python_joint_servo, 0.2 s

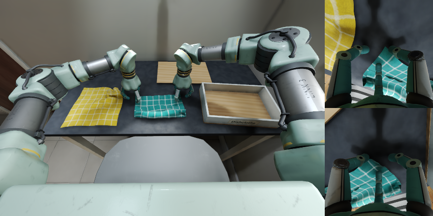R joints 98 19 -117 83 -102 83 7, 545 -109 778, -3 -3 -100, -87 -49 5, 52, tips 0 -34 146, 29 17 147, -29 17 147. L joints 80 29 -85 88 -136 113 -1, 534 153 779, -4 3 -100, 92 -39 -5, 52, tips 0 34 147, 29 -17 146, -29 -17 146. Torso joints 256. Base. Camera 100 0 1281, 58 -1 -81, -1 -100 0
right.servo_j([1.715, 0.332, -2.038, 1.452, -1.779, 1.445, 0.120])
right.gripper.move(0.052)
right.move_thumb(0.000, -0.034, 0.146)
right.move_index(0.029, 0.017, 0.147)
right.move_middle(-0.029, 0.017, 0.147)
left.servo_j([1.388, 0.507, -1.479, 1.542, -2.368, 1.972, -0.023])
left.gripper.move(0.052)
left.move_thumb(0.000, 0.034, 0.147)
left.move_index(0.029, -0.017, 0.146)
left.move_middle(-0.029, -0.017, 0.146)
torso.move(0.256)
base.move(0.000, 0.000, 0.000)

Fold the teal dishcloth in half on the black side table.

right.servo_j([1.708, 0.330, -2.039, 1.449, -1.783, 1.438, 0.124])
right.move_index(0.030, 0.017, 0.147)
right.move_middle(-0.030, 0.017, 0.147)
left.servo_j([1.379, 0.506, -1.480, 1.538, -2.372, 1.963, -0.021])
left.move_index(0.030, -0.017, 0.146)
